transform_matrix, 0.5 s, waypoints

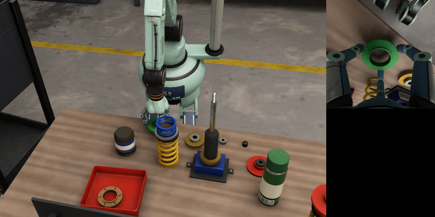R 288 -29 40, -1 0 -100, 6 100 0, 83, tips 0 -51 147, 42 24 146, -42 24 146. Base. Camera 1410 129 1097, -75 -9 -65, -8 100 -4
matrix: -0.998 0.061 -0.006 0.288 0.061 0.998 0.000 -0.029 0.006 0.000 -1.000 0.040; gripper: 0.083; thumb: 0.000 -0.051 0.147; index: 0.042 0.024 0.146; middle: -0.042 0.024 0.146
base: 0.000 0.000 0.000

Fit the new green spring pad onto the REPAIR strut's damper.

matrix: -1.000 0.001 -0.007 0.332 0.001 1.000 0.003 0.011 0.007 0.003 -1.000 0.204; gripper: 0.068; thumb: 0.000 -0.045 0.147; index: 0.034 0.018 0.145; middle: -0.035 0.020 0.146
